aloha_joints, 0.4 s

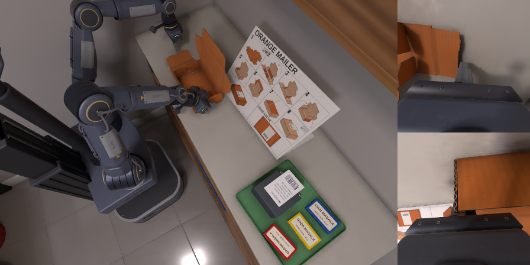R joints -67 36 -56 115 -33 11 55, 522 -112 27, 67 -7 -74, 11 99 0, 9. L joints -5 35 -8 71 -10 75 -5, 552 247 33, -1 -10 -99, 10 99 -10, 0. Torso joints 374. Base. Camera 237 -538 865, 17 37 -91, 84 -54 -6
[-0.086, 0.609, -0.142, 1.241, -0.175, 1.302, -0.087, 0.00, -1.173, 0.621, -0.984, 2.013, -0.577, 0.195, 0.956, 0.08, 0.374, 0.000, 0.000, 0.000]

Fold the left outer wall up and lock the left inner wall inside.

[-0.085, 0.610, -0.142, 1.239, -0.175, 1.302, -0.088, 0.01, -1.184, 0.641, -1.007, 2.025, -0.583, 0.161, 0.967, 0.07, 0.374, -0.011, -0.098, 0.037]
